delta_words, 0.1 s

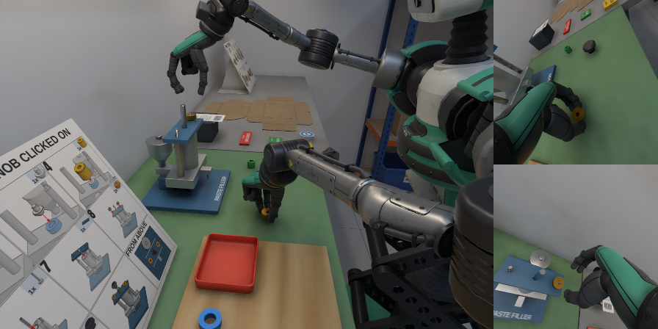R -136 168 728, 0 100 1, -95 0 31, 42, tips 15 18 124, 24 75 126, 6 75 125, -10 40 66, -21 39 59. L 55 407 557, 1 100 1, 32 1 -95, 25, tips 15 -26 124, 24 -66 125, 7 -66 125, -10 -42 59, -22 -41 54. Base. Camera 422, 1 46 89, 100 -2 0

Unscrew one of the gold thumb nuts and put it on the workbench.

R left 1 down 5 near 2 cw 8 close 1t500500500i500500500m500499500r500500499l500500500 L right 0 tipaway 0 open 3t500502500i500499500m500498500r500500500l500500500 B500500500
